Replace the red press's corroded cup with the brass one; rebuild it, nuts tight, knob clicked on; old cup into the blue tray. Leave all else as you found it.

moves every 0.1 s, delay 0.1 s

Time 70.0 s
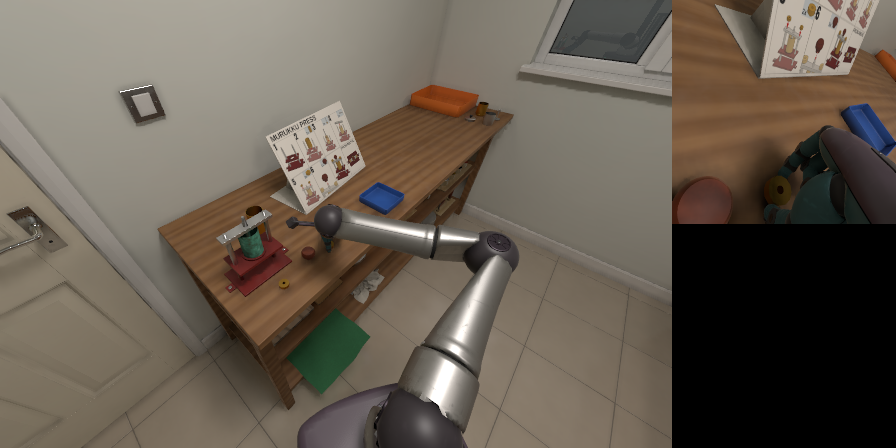C544 R496661393500600501507499600021t515521624i516570625m507544563r490543556l478541552e581607335

Ri499504500r500499505l500499503
Rm499500506r500499503l501499505
R500492499501499501500m499500506
R500479499503498502500t500501500r500498504l501499504e504496496
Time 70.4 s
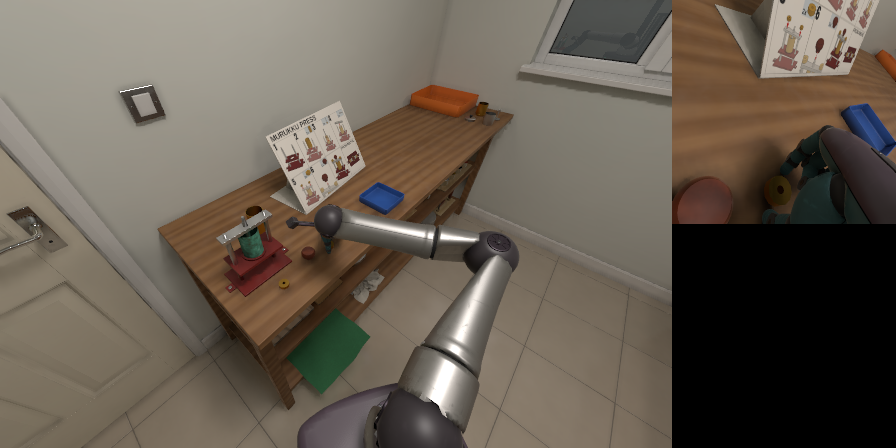C544 R496661393500600501507499600025t515519624i515574625m506543571r490541561l479539557e581607335

R499466497507494503500l500500502e510493491
R496457495511490505500m500500501e515491486
R492452493514487506500r500500502e517492484
R486450490516485506500r500501501e516493485
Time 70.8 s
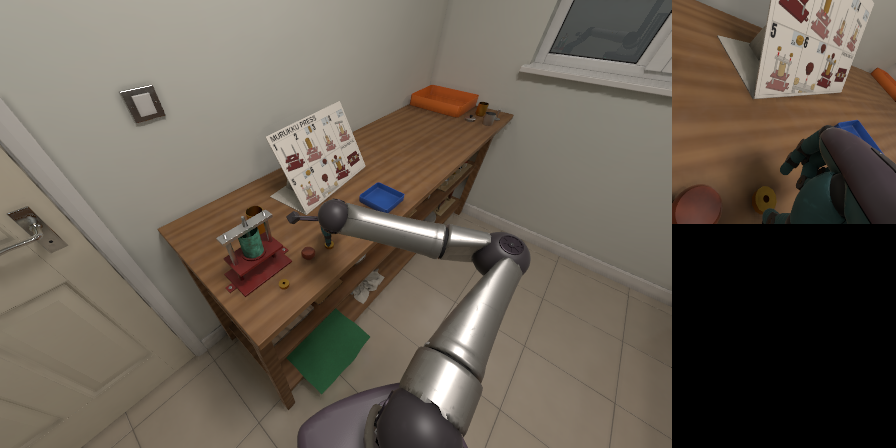C544 R495648393495599512498488599024t515520624i515574625m506543573r490539565l478539559e585604331

R480449488515484505500r500501501e510491489
R474449486514483503500e503489494
R467449484511482501500e495485500
R462450482508481498500e487481505
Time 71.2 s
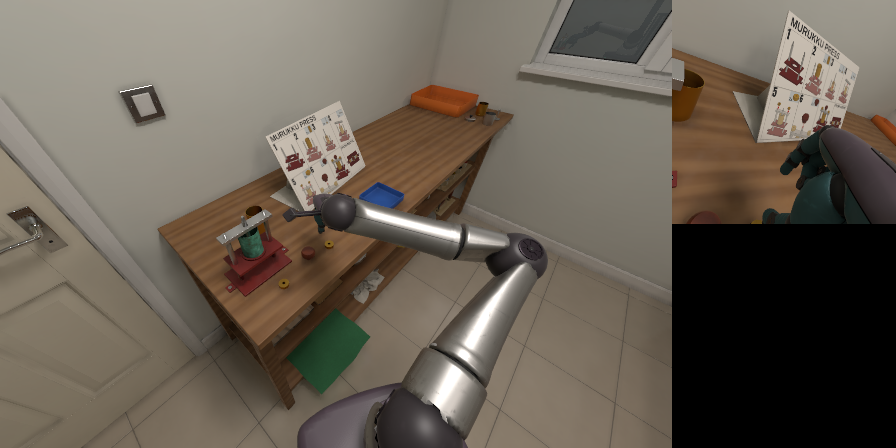C544 R486630389487596526479471594024t515520624i515574625m506543573r490540566l478539559e587600328

R457452480505480496500e478478510
R453454479503480495500e472477513
R451457479500480494500e466477515
R450461479497481493500e461477516
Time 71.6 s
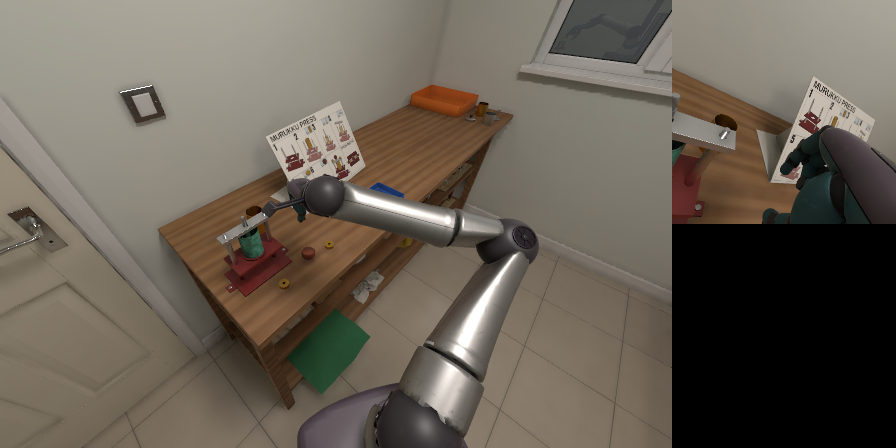C544 R471614383486595527456469585024t515520624i515574625m506543573r490540566l478539559e578593332

R451467480493482491500e453478518
R451471481490483490500e448480518
R453478482488484490500e446484517
R455484482486485491500e446490516
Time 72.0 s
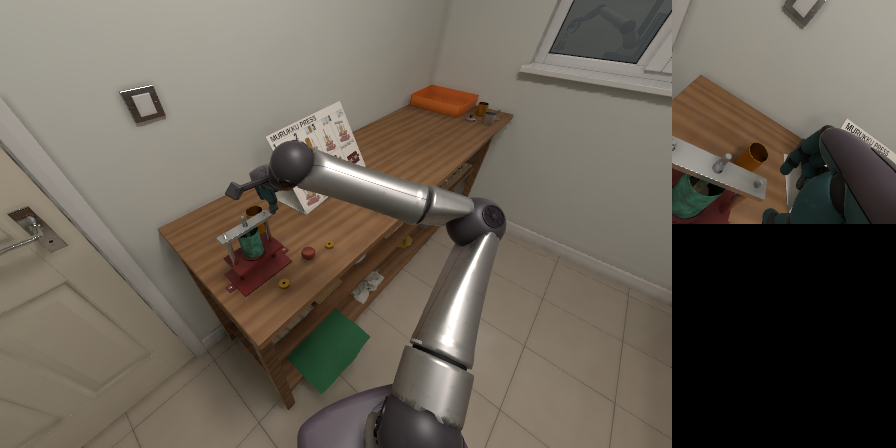C544 R454604376493599515437484576024t515520624i515574625m506543573r490540566l478539559e561585338

R463493485487487493500
R474502489490490494500
R486507494494493496500
hold
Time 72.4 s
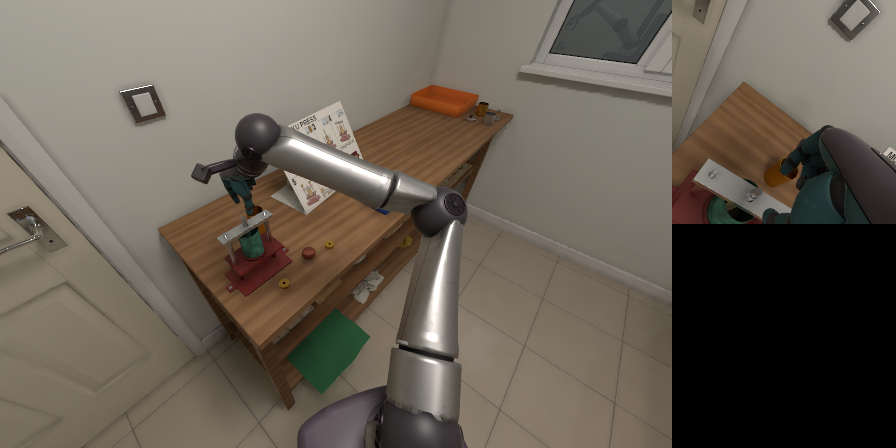C544 R444604372500600501427499568024t515520624i515574625m506543573r490540566l478539559e549584342

R499502499
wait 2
Rt500499500i500502500m500500501
Rt500492501i501509501m500501512
Rt500481501i502518501m499512533
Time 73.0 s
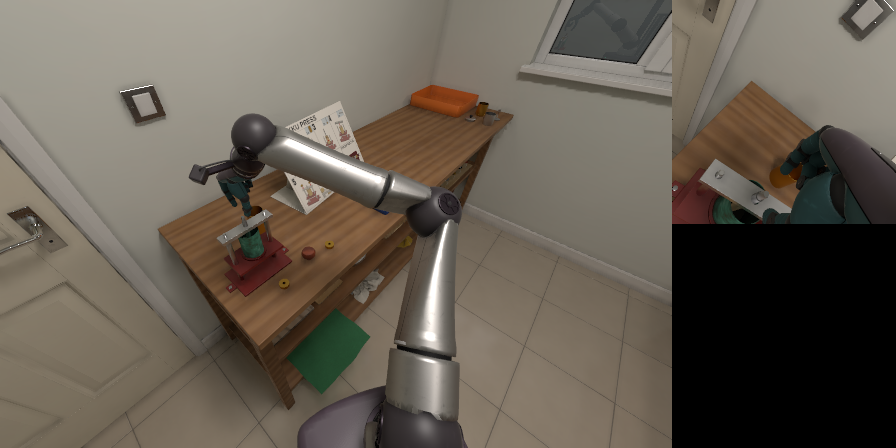C544 R444605371500600500426500567025t515519624i515576626m506543574r490540566l478539559e548585342

Rt500474500i505523500m498540547
Rt501477498i505519498m500559536
Ri506512497m501545515
Rm502527501
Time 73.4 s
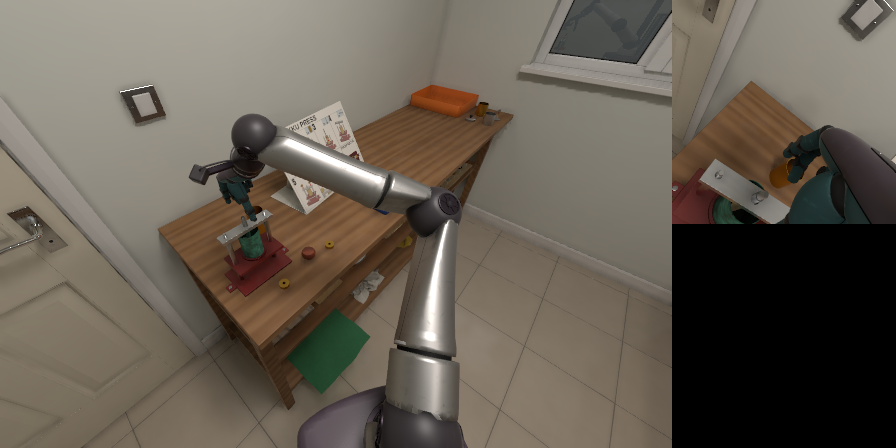C544 R444605371500600500426500567094t515490624i521601626m505597626r490540566l478539559e548585342

Rt500498499
Rm501505500
R501502499t500511501i501491499m500487500
R501506499t500517501m500487500
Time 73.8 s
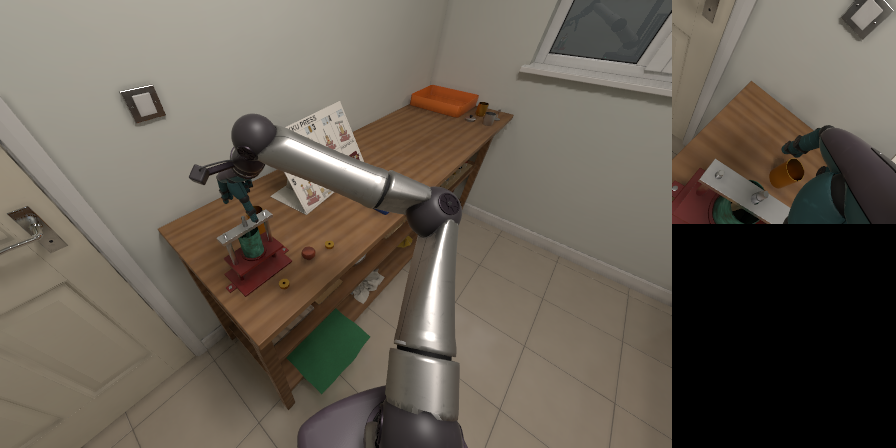C544 R444605371500600500426500567095t515491623i523599626m506603625r490540566l478539559e548585342

R501510499499500500500t500516501i501491499m500487500
R501511499t499513500i500490499m500487500
R501512499i500487500m500488500
R501512499t500507500i500494500m500489500e503509503
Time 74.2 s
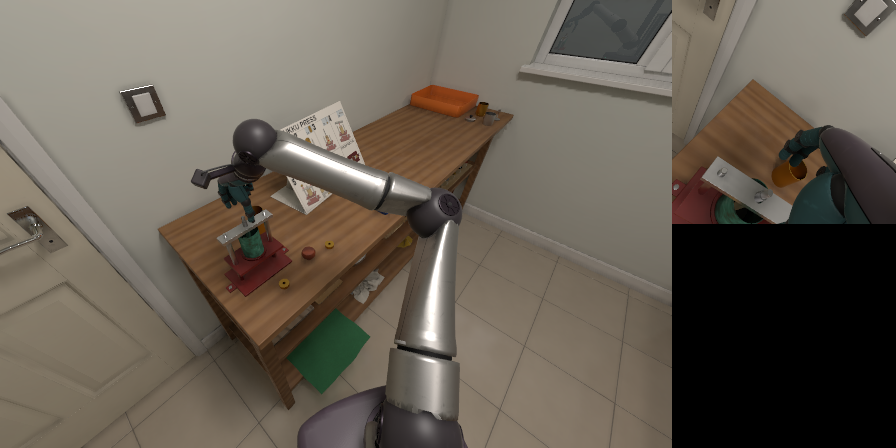C544 R444609371500600500426500567059t515510624i524583625m506584625r490540566l478539559e549586343

R501513499t500505500i500495500m500495500e503509503
R501513499m500497500e503509503
R501513499t500502500e503507502
R501513499t501508499i500495500m500495499r500500498l501500499e503507502
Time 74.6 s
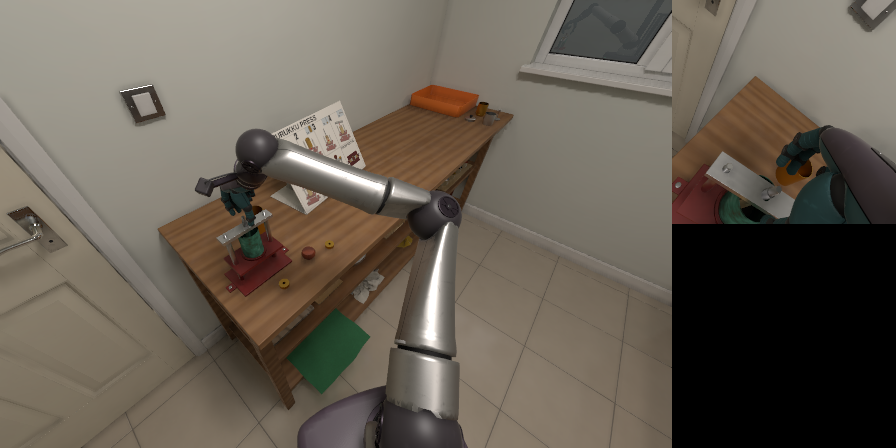C544 R444613371500600500426500567049t515514624i524579625m506579625r490540566l478539559e550589344

R501512499t500504500i500498500m500498500r500501500l501500500
R501510499t500499500i500501500m500501500r500500501
R501508499m500503501
R501508499
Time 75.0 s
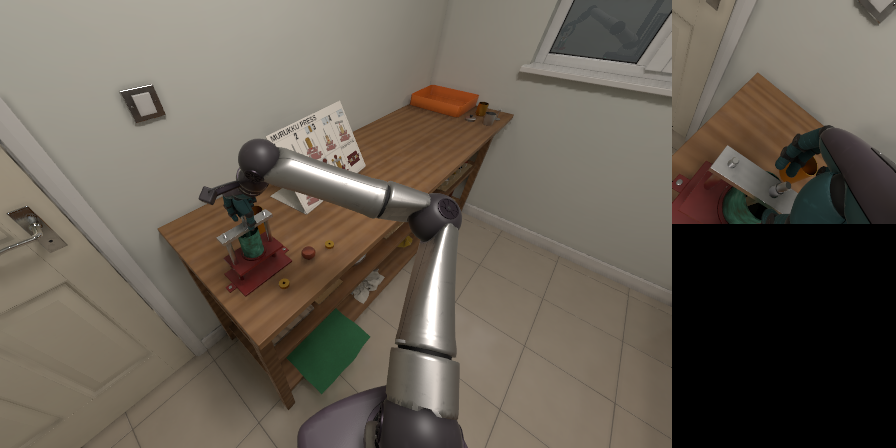C544 R444617371500600499426500567045t515517624i524578625m506577625r490540566l479539559e551590344

R501506499
hold
R501501499
hold
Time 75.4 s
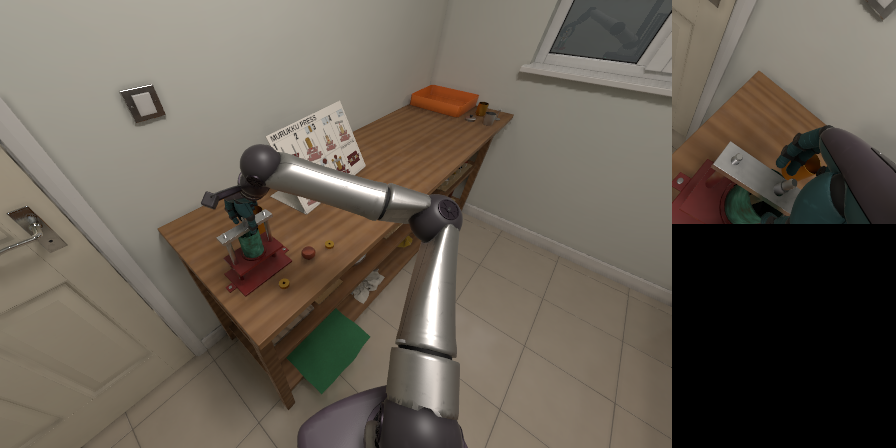C544 R444619371500600499426500567048t515515624i524578625m506579625r490540566l479539559e551591344

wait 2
Rt500505500i500495500m500495500
hold
Rt500505500m500495500
Rt500504500i500496500m500495500
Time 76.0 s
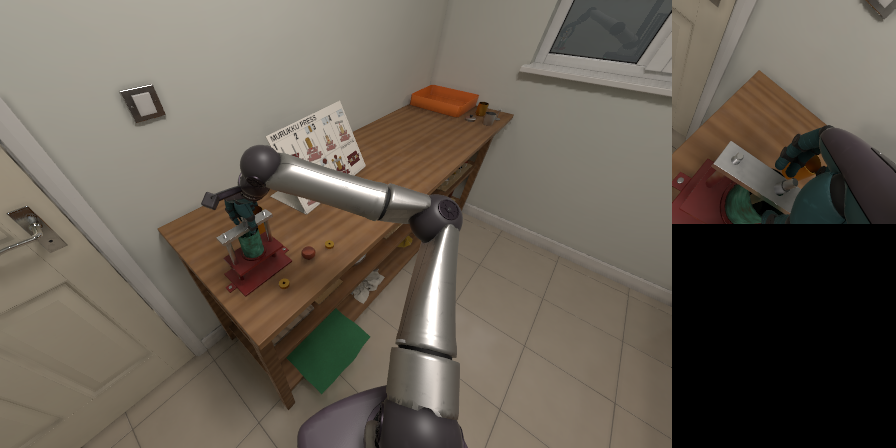C544 R444619371500600499426500567040t515519624i524574625m506574625r490540566l479539559e551591344

Rt500503500i500496500m500495500
Rt500503500i500496500m500495500
Rt500504500i500496500m500495500
Ri500496500m500494500
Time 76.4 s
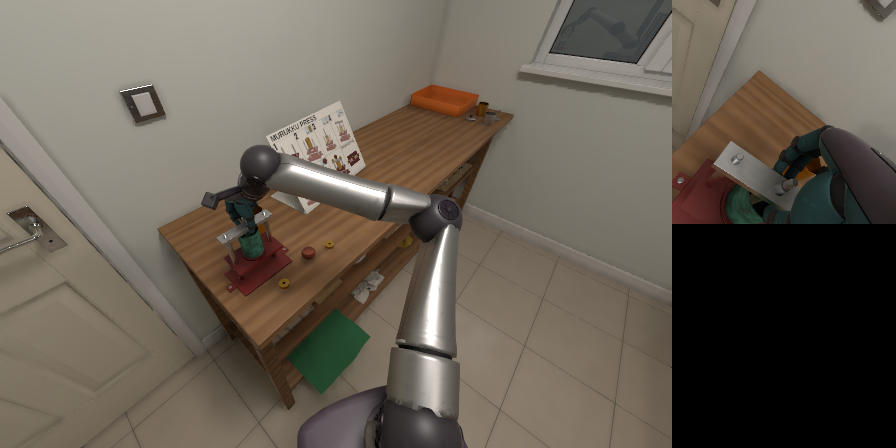C544 R444619371500600499426500567030t515524624i524569625m506568626r490540566l479539559e551591344

Rt500504500i500496500m500499499
Rt500499500i500498500m500500499
Rt500507498i500498499m500495498r500500499
Rt501515496i499494498m500491497r500500497l500500497
Rt502520494i499491497m499488496
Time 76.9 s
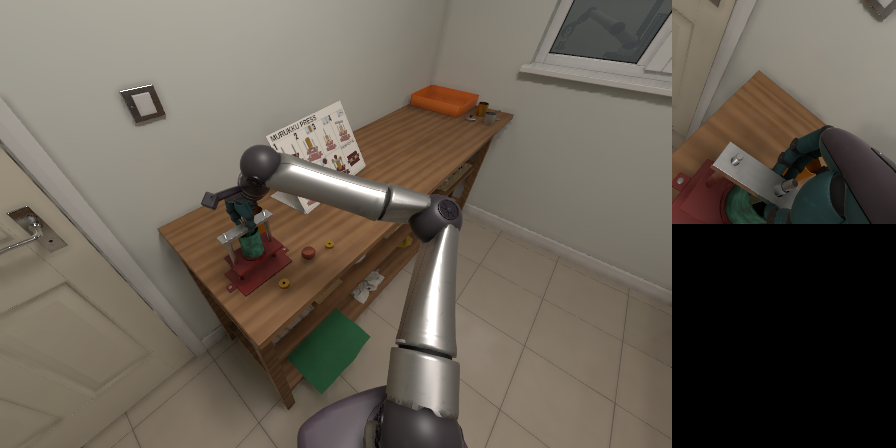C544 R444619371500600499426500567026t515526624i524567625m507566625r490540565l479539559e551591344

Rr500500497
R501494499i499492498r500500497l500500498
R501487499r500500497l501501498
R501479499r500500497l501501498e496492498
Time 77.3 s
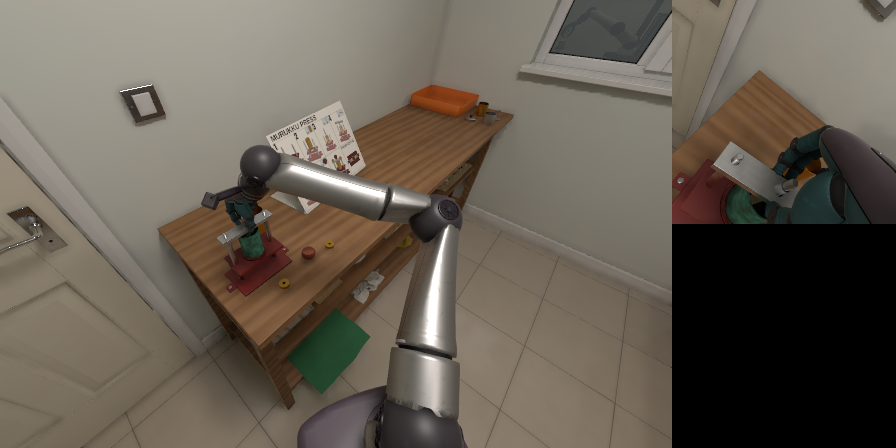C544 R444618371500600499426500567025t515527624i524566625m506566625r490540561l479540556e551590344

R501475499t501518495r500500497l500501498e495492498
R501473499e494491498
R501472499m500489496r500501498l500500498e494490497
R501477499
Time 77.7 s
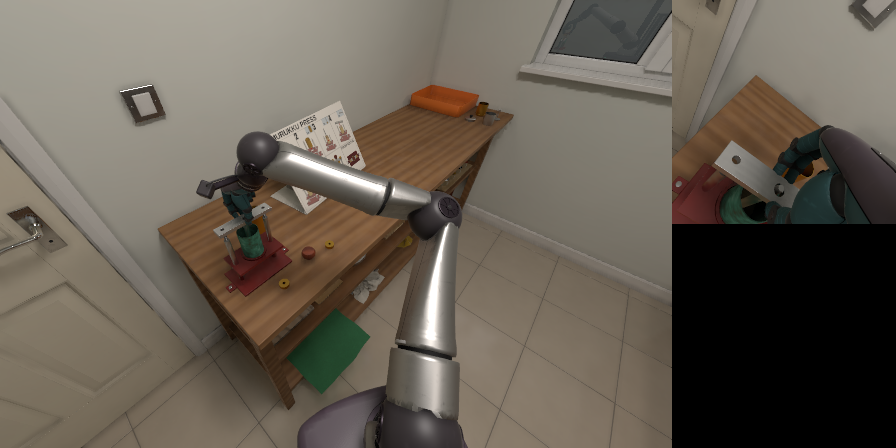C544 R444610371500600499426500567025t515526624i524567625m506566625r491540558l479541553e549587343

Rr499501499l500501498
hold
Rr499501499
hold
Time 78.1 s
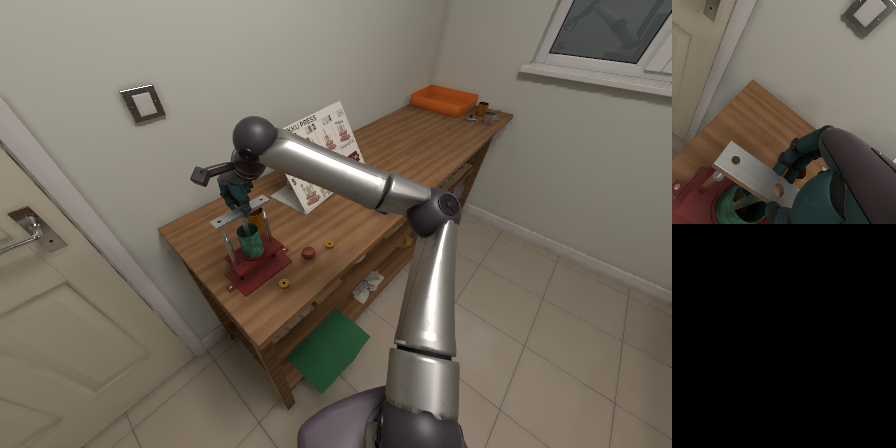C544 R444606371500600499426500567025t515526624i524567625m506566625r490542557l478542551e548586343

hold
R499494510505501503500r500502499
R498491523509502506500
R500494540514503508500e509507501
R504503551516504510500e514517504
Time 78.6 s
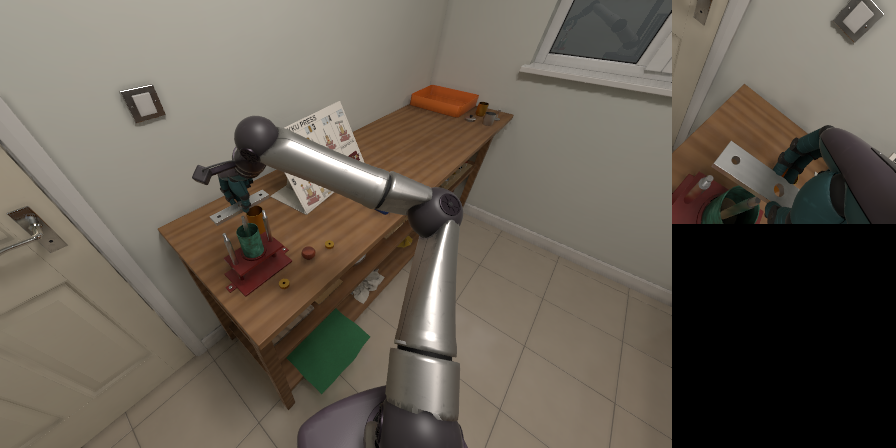C544 R443604378495600508427491568025t515526624i524566625m506566625r490543556l478542551e549586342

R512515557517504510500e521525505
R519523556516504509500e526530504
R527530551511503507500
R533534545506503505500
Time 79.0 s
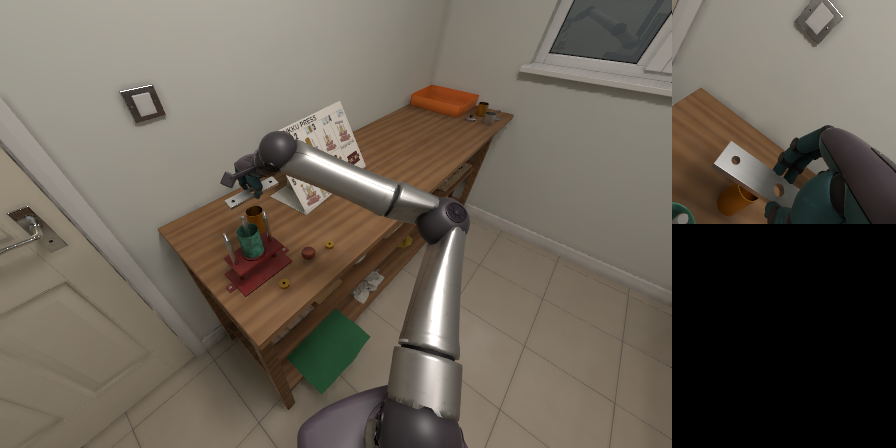C544 R447611398486596526432472568025t515526624i524566625m506566625r490543556l478542551e557595344

R539538537502503503500e530531498
R544541529500504502500e532531495
R546544521499504500500e533530492
R547545515497504499500e533527489
